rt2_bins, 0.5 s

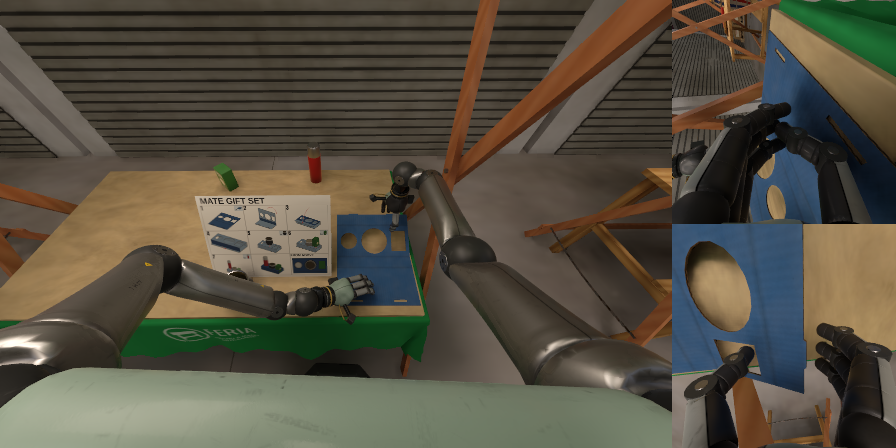R 695 -194 74, 5 -1 -100, 100 3 5, 72, tips 0 -45 145, 23 45 147, 0 45 147, -23 45 147. L 426 -92 33, 38 -82 -43, -16 39 -90, 0, tips 0 -1 139, 23 -2 146, 0 -12 149, -23 -2 146. Base. Head 2 52. Camera 127 3 760, 61 2 -79, 3 -100 0

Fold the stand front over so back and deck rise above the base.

0 114 127 118 128 128 128 131 128 133 128 128 124 128 128 125 128 128 124 128 128 128 128 128 128 128 255 128 128 128 128 128 128 128 128 128 128 128 128 128 128 128 128 128
